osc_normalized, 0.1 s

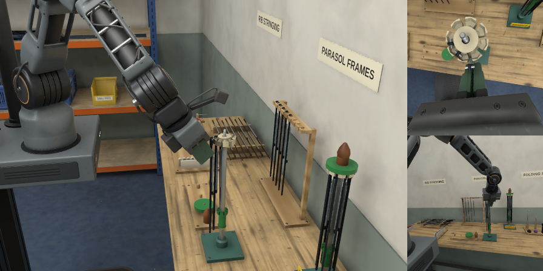R 434 -320 270, 53 14 -84, 26 -97 0, 2. Camera 296 -1070 654, 17 90 -41, 98 -18 0

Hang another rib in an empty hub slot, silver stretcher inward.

[0.016, 0.007, 0.001, 0.000, 0.000, 0.000, 1.00]
